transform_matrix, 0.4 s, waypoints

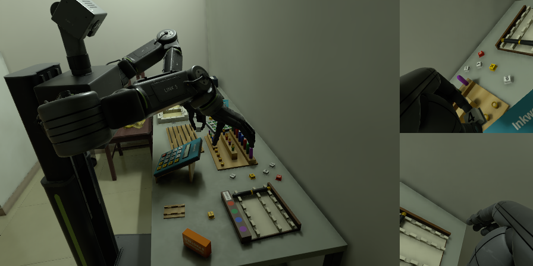R 527 -201 291, 0 0 -100, 100 0 0, 81, tips 13 -10 103, 18 89 104, 3 90 105, -11 90 102, -24 88 86. L 414 112 188, 0 -5 -100, -99 12 0, 6, tips 13 -26 105, 13 -53 105, 6 -37 56, -8 -35 50, -18 -34 45. Base. Camera 478 -826 640, -6 89 -45, 100 3 -7
right matrix: 0.000 1.000 -0.002 0.527 1.000 0.000 0.001 -0.201 0.001 -0.002 -1.000 0.291; gripper: 0.081; thumb: 0.013 -0.010 0.103; index: 0.018 0.089 0.104; middle: 0.003 0.090 0.105; ring: -0.011 0.090 0.102; little: -0.024 0.088 0.086
left matrix: -0.116 -0.993 -0.004 0.414 -0.992 0.116 -0.050 0.112 0.050 -0.002 -0.999 0.188; gripper: 0.006; thumb: 0.013 -0.026 0.105; index: 0.013 -0.053 0.105; middle: 0.006 -0.037 0.056; ring: -0.008 -0.035 0.050; little: -0.018 -0.034 0.045
base: 0.000 0.000 0.000

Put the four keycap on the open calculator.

right matrix: 0.000 1.000 -0.002 0.527 1.000 0.000 -0.001 -0.201 -0.001 -0.002 -1.000 0.291
left matrix: 0.029 -1.000 0.005 0.492 -0.998 -0.029 -0.063 0.264 0.064 -0.004 -0.998 0.188; gripper: 0.000; thumb: 0.013 -0.033 0.103; index: 0.014 -0.046 0.103; middle: 0.006 -0.038 0.056
